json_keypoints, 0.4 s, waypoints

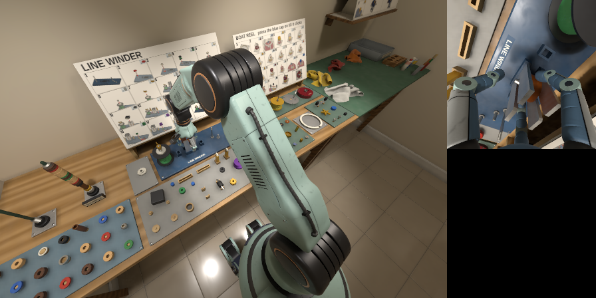R 536 54 56, -2 0 -100, 100 2 -2, 56, tips 0 -41 147, 30 18 147, -29 16 147. Base. Camera 37 171 669, 50 -32 -80, -53 -85 0
{"arm": {"points": [538.8, 53.4, 175.6, 497.8, 52.7, 56.6, 574.1, 54.5, 54.8], "thumb": [0.0, -40.9, 146.6], "index": [29.5, 17.7, 147.1], "middle": [-28.6, 16.5, 147.3]}, "base": [0.0, 0.0, 0.000]}

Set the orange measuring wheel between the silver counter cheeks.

{"arm": {"points": [538.8, 53.4, 171.4, 505.8, 52.9, 52.0, 566.7, 54.3, 50.8], "thumb": [0.0, -40.6, 146.5], "index": [23.5, 17.2, 145.6], "middle": [-22.6, 15.9, 145.8]}, "base": [-0.1, 0.0, 0.000]}
